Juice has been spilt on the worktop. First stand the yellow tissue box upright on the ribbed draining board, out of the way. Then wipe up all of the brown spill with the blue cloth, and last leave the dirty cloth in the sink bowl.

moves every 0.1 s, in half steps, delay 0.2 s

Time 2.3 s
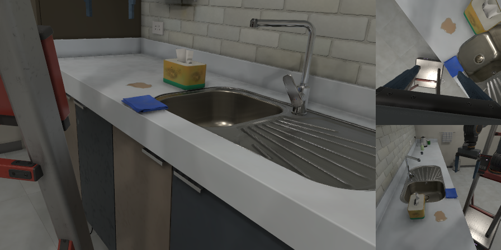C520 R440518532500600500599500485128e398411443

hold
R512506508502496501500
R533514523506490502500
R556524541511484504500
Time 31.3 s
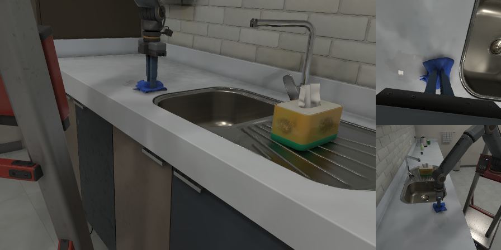C520 R472584567500600500560500420010e432444499

hold
R506480489
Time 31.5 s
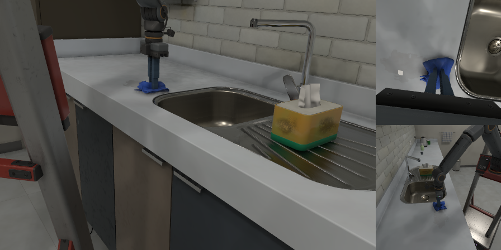C520 R473584566500600500560500420010e432443498

R515456480
R537438468
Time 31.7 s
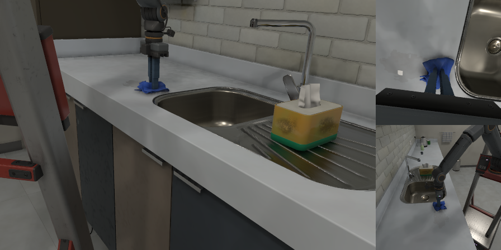C520 R473583566500600500560500420010e432442497

R560440456
R579460447
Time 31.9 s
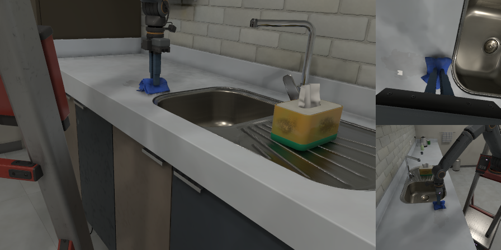C520 R477576563500600500560500420010e432439493

R591486445498498499500
R598502443
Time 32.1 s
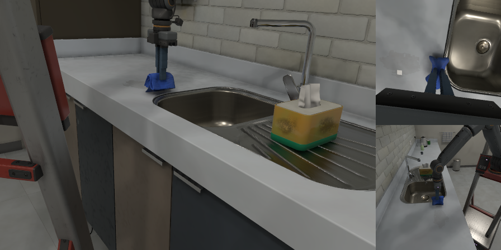C520 R487571556500600500560500420010e435437489

R595510444
R590530449
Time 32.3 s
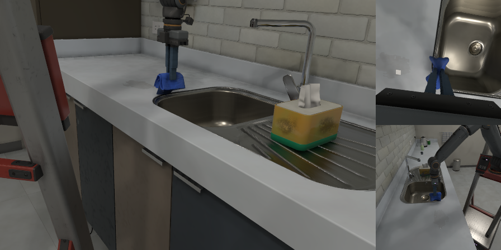C520 R498572549500600499560500420010e439438486

R581550454
R564572463
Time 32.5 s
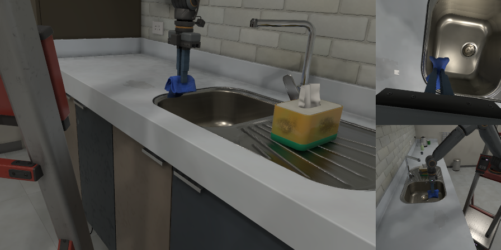C520 R505574545500600499560500420010e445441485

R546586475
R530596484
